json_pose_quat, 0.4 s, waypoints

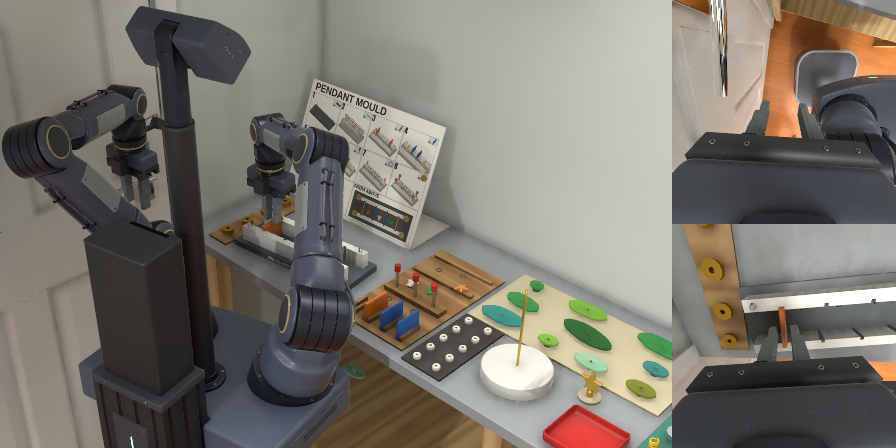R 472 205 73, 0 0 -100, -9 -100 0, 18. L 184 342 213, 0 0 -100, -9 -100 0, 41. Camera -1077 -991 1236, 71 47 -52, 55 -84 0
{"right": {"position": [0.472, 0.205, 0.073], "rotation": [0.000, 0.999, -0.043, -0.001], "gripper": 0.018}, "left": {"position": [0.184, 0.342, 0.213], "rotation": [0.002, 0.999, -0.045, 0.000], "gripper": 0.041}}

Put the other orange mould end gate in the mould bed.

{"right": {"position": [0.456, 0.154, 0.105], "rotation": [0.000, 0.999, -0.049, -0.001], "gripper": 0.020}}
